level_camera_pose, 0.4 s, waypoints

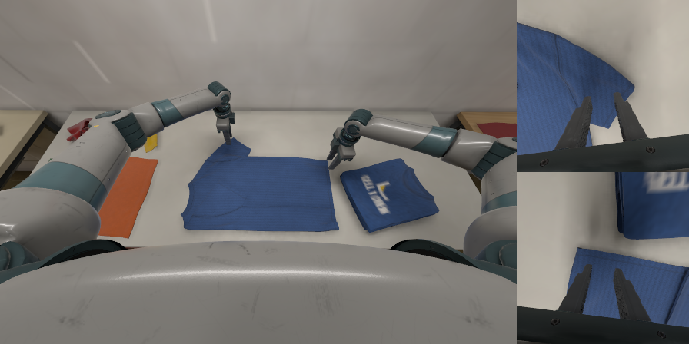R 332 713 424, 0 100 1, -1 1 -100, 38. L -146 713 562, 0 100 0, 1 0 100, 37. Base. Head 0 62. Camera 1627, 0 88 47, 100 0 0
R583678356500600501499501400038 L464678390500600500501500600037 B500500500 E500500

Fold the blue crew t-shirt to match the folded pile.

R583685363500600501499501400038 L464685400500600500501500600037
